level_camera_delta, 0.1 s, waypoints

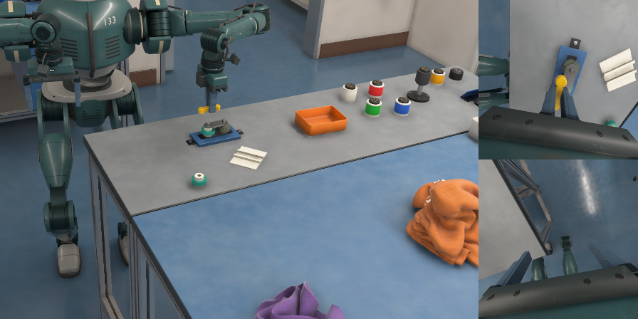R -440 791 1460, 0 100 0, -95 0 -30, 110. L -26 858 1618, 0 100 -1, 47 -1 -88, 11. Base. Camera 954, 4 54 84, 100 -7 0

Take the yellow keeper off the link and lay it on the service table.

L476503516500501500489 B500500500
